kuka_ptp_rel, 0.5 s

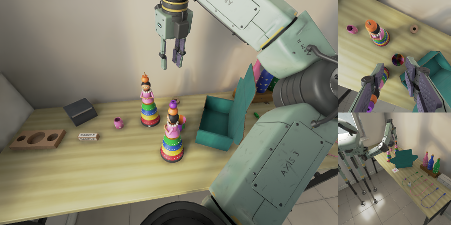R joints 39 116 -58 92 -67 108 19, 678 125 343, 18 10 -98, 71 -70 6, 39. Torso joints 612. Base. Camera 235 20 546, 70 17 -69, 24 -97 0

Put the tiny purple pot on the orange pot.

PTP_REL {A1 16.04, A2 -3.81, A3 5.31, A4 -0.39, A5 2.28, A6 0.30, A7 -27.33}
GRIP(36.1)
